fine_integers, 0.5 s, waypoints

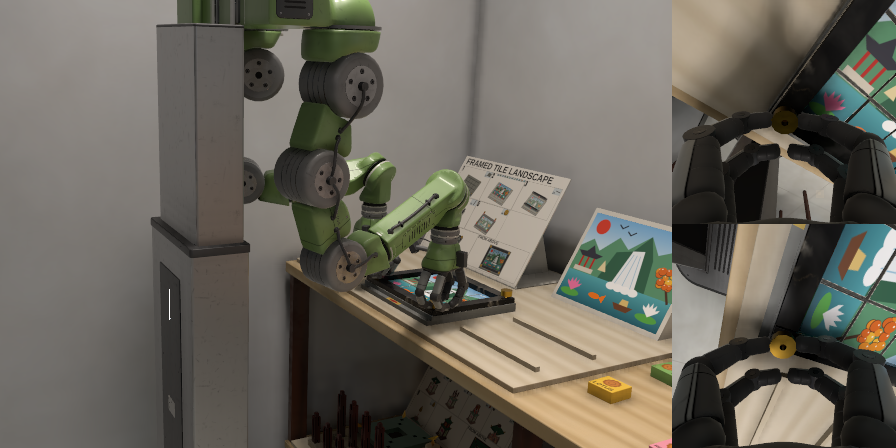R 363 -144 44, 1 0 -100, 93 37 1, 21, tips 19 -19 130, 18 18 131, -18 11 128, -18 -11 128. L 341 115 44, -1 0 -100, 56 -83 -1, 21, tips 18 19 130, 18 -18 131, -18 -11 129, -18 12 129. Base. Camera -560 -1414 581, 45 86 -22, 89 -46 3
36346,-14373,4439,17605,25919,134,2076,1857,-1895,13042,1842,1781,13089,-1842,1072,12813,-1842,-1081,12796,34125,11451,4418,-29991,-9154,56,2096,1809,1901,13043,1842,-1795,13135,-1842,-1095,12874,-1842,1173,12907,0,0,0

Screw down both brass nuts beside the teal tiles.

34893,-14300,4461,26684,16523,149,568,1858,-1467,12862,1842,1025,12739,-1842,967,12764,-1842,-975,12749,34120,13233,4458,-30442,7890,95,623,1809,1508,12842,1742,-1019,12743,-1842,-1096,12859,-1842,1139,12891,-4,-13,-1
